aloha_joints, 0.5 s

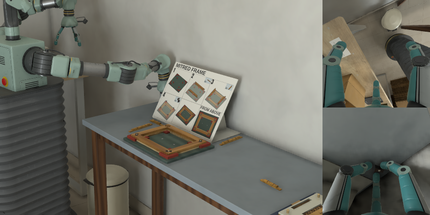R joints 76 33 -70 47 -145 100 159, 675 -382 18, 15 -10 -98, 99 6 15, 24, tips 0 -20 146, 17 10 147, -18 10 146. L joints 119 39 -100 85 -112 125 -87, 521 243 291, 0 0 -100, 0 -100 0, 142, tips 0 82 147, 71 -41 147, -71 -41 147. Torso joints 321. Base. Camera -1089 -1974 816, 69 65 -32, 68 -73 1
[2.080, 0.672, -1.744, 1.486, -1.954, 2.179, -1.520, 1.00, 0.000, 0.082, 0.147, 0.071, -0.041, 0.147, -0.071, -0.041, 0.147, 1.329, 0.568, -1.222, 0.816, -2.533, 1.746, 2.771, 0.17, 0.000, -0.020, 0.146, 0.017, 0.010, 0.147, -0.018, 0.010, 0.146, 0.321, 0.000, 0.000, 0.000]

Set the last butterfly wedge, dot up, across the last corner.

[2.080, 0.672, -1.744, 1.485, -1.954, 2.179, -1.521, 1.00, 0.000, 0.082, 0.147, 0.071, -0.041, 0.147, -0.071, -0.041, 0.147, 1.328, 0.566, -1.222, 0.815, -2.534, 1.743, 2.772, 0.06, 0.000, -0.012, 0.146, 0.009, 0.005, 0.146, -0.011, 0.007, 0.146, 0.321, 0.000, 0.000, 0.000]
